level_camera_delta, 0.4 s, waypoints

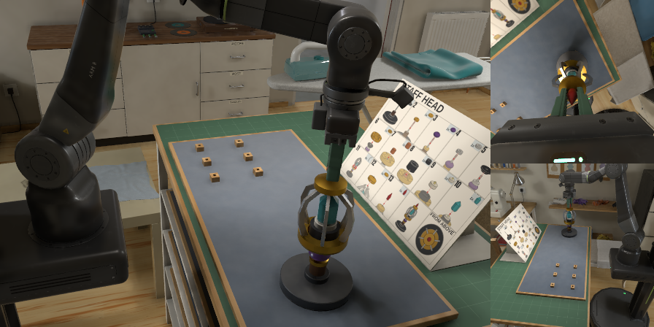R 166 403 691, 0 100 0, -16 0 -99, 18. Base. Camera 1539, 2 50 87, 100 -4 0

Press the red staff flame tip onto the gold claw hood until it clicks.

R500511500500501500483 B500500500
